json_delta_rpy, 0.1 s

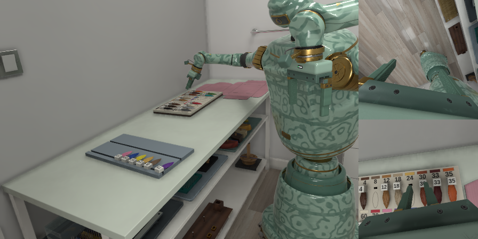R 351 -784 86, 38 -30 -87, -63 -78 0, 29. L 336 333 251, -4 0 -100, 1 -100 0, 110. Base. Camera 823 931 490, -21 -92 -33, -96 25 -10

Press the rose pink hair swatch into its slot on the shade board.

{"right": {"position": {"x": 15.1, "y": 24.0, "z": -1.2}, "rotation": {"roll": -0.2, "pitch": -0.1, "yaw": 3.2}}}
